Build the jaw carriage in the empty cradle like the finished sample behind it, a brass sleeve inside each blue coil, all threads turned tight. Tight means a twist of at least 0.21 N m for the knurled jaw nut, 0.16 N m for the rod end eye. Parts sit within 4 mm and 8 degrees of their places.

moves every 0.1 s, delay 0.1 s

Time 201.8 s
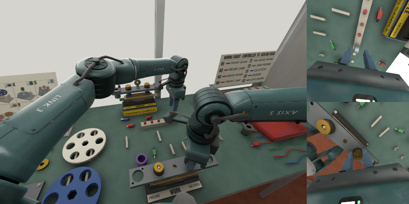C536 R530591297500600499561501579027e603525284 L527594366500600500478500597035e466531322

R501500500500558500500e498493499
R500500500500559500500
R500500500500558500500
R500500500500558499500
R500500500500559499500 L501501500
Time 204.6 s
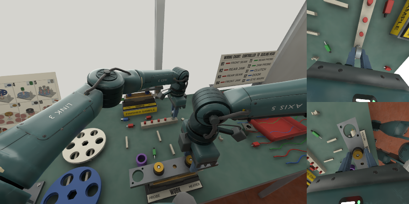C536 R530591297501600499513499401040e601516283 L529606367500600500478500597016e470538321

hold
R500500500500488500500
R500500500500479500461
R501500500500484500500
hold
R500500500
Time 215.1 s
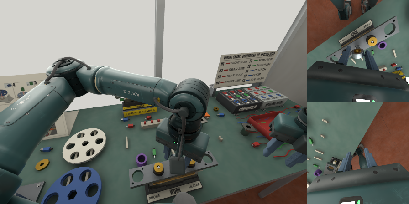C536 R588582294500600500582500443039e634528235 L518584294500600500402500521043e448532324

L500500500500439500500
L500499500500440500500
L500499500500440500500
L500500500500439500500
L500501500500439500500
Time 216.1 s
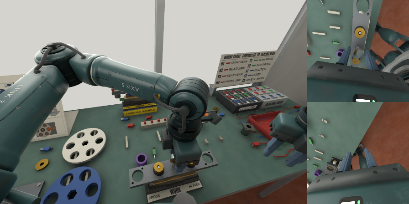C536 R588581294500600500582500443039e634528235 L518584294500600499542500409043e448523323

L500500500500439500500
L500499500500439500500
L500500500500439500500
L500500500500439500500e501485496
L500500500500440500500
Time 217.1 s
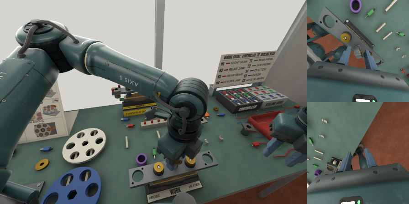C536 R588582295500600500582500443039e634528235 L518584294500600500567500574031e448513320

hold
hold
hold
L500500499500504500500
L500500499500525500500
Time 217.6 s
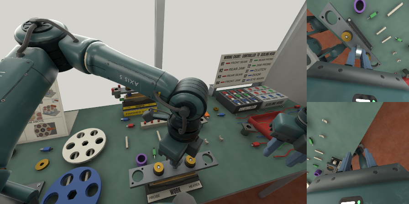C536 R588581294500600500582500443039e634528235 L518584295500600500567500575016e448513320

L500500499500547500500
L500500500500559500500
L500500500500561500500
L500500499500561500500
L500500499500561500500
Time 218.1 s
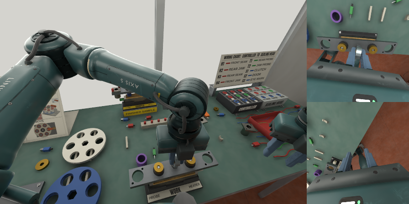C536 R588581294500600500582500443039e634528235 L518584294500600500597500474016e448519322

L500500499500561500500
L500500500500560500500e499507502
L500500500500561500500
L500500500500561500500
L500500500500561500500
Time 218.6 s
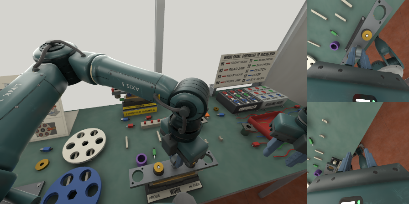C536 R588581294500600500582500443039e634528235 L518584294499600500531500405016e448524323

L500500500500561499500
L500500500500561499500
L500500500500561500500
L500500500500561500500e500505501
L500500500500561500500
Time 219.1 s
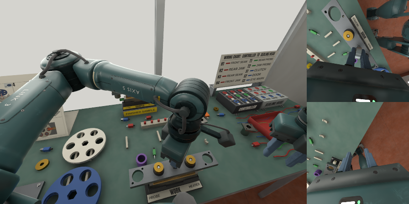C536 R588582295500600500582500443039e634528235 L518584294500600500428500431016e448528324

L500500500500561500500
L500500500500561500500
L500500500500560500500
L500500500500561500500
L500500500500561500500
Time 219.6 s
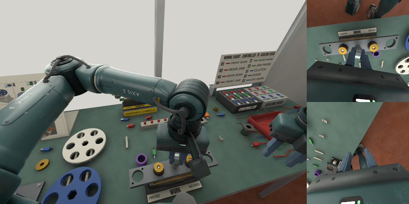C536 R588582294500600500582500443039e634528235 L518584294500600500410500544016e448532324

L500500500500561500500
L500500500500561500500e500502500
L500500500500561500500
L500500500500561500500
L500500500500557500500
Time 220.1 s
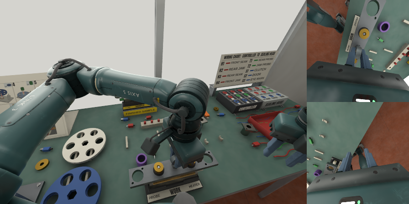C536 R588581294500600500582500443039e634528235 L518584294500600500489500599016e448534324

L500500500500536500500
L500500500500514500500
hold
hold
L500500500500500500527
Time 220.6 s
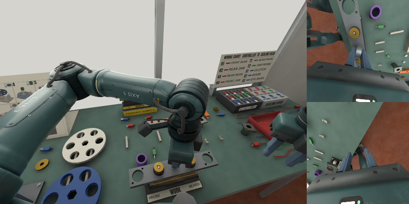C536 R588581295500600500582500443039e634528235 L518584294500600500521500598016e449535324

hold
hold
hold
hold
hold
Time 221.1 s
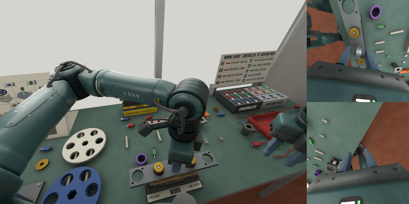C536 R588581295500600500582500443039e634528235 L518584294500600500521500598043e449535324

L500500500500496500500
L500500500500475500500
L500500500500453500500
L500500500500442500500
L500500500500439500500e498492500
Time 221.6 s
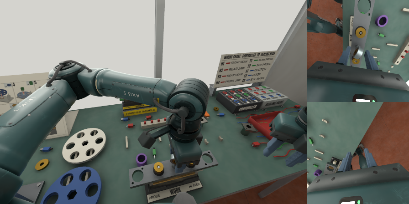C536 R588581294500600500582500443039e634528235 L518584294500600500465500594043e449534324

L500500500500439500500
L500500500500440500500
L500500500500440500500
L500500500500439500500
L500500500500439500500
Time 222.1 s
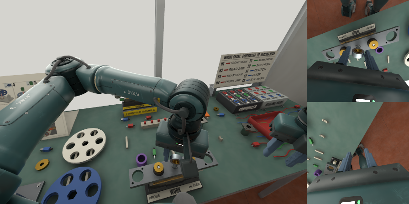C536 R588582294500600500582500443039e634528235 L518584294500600500401500511043e448531324

L500500500500439499500e498492499
L500500500500439499500
L500500500500439500500
L500500500499439500500
L500500500500439500500
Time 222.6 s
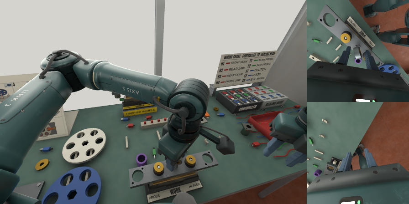C536 R588581294500600500582500443039e634528235 L518584294500600500457500410043e448528324

L500500500500439500500e498490499
L500500499500440500500
L500500500500439500500
L500500500500439500500
L500500500500440500500
